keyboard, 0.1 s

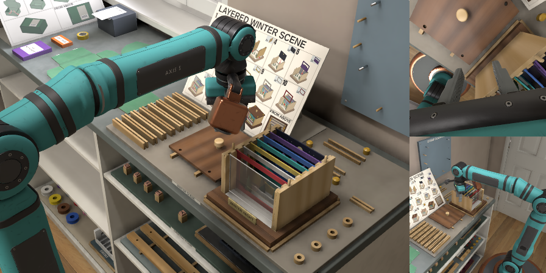R 55 711 1039, 0 100 0, 100 0 8, 50. Base. Camera 875, 0 58 81, 100 1 0

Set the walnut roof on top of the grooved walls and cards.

> a4 f8 w14 e4
